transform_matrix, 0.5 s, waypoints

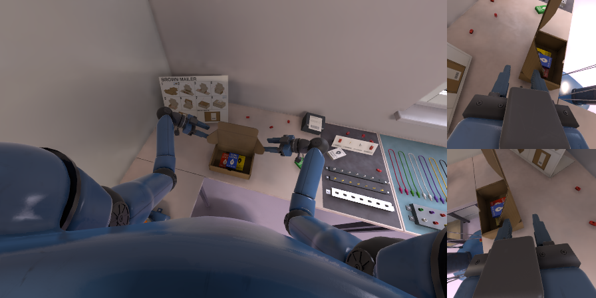R 548 -146 177, 26 78 -57, 95 -30 2, 46. L 577 186 177, 12 -81 -57, -99 -14 -1, 46. Base. Camera 97 11 851, 50 8 -86, 17 -99 0
right matrix: 0.157 0.952 0.261 0.548 0.549 -0.304 0.779 -0.146 0.821 0.021 -0.570 0.177; gripper: 0.046
left matrix: 0.066 -0.991 0.119 0.577 -0.570 -0.135 -0.810 0.186 0.819 -0.015 -0.574 0.177; gripper: 0.046
base: 0.000 0.000 0.000

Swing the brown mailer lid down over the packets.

right matrix: 0.039 0.996 0.085 0.540 0.572 -0.092 0.815 -0.100 0.820 0.017 -0.573 0.177
left matrix: -0.060 -0.997 -0.056 0.562 -0.571 0.080 -0.817 0.142 0.819 -0.017 -0.574 0.178
